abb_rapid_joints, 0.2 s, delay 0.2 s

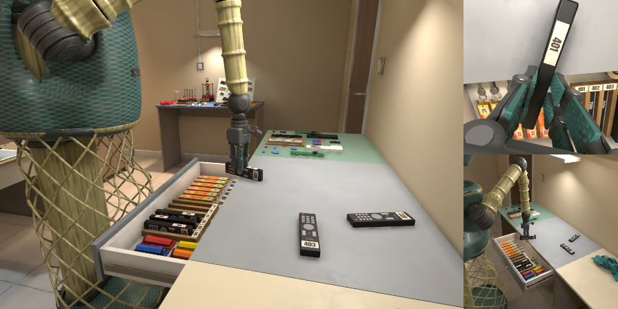R joints 124 -18 12 116 -1 -6 53, 582 -20 849, 0 0 -100, -52 -86 0, 20. Torso joints 757. Base. Camera 659 -1017 1214, -10 94 -31, 99 10 -1
MoveAbsJ [124.4,-18.1,11.9,115.9,-0.5,-6.4,53.1], vmax, fine, tool0;
g_MoveTo 19.5;
Set_torso [757.4];
Set_base [0.0,0.0,0.0];

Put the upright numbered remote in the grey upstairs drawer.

MoveAbsJ [126.7,-17.4,12.6,118.2,-1.2,-6.5,52.1], vmax, fine, tool0;
g_MoveTo 11.0;
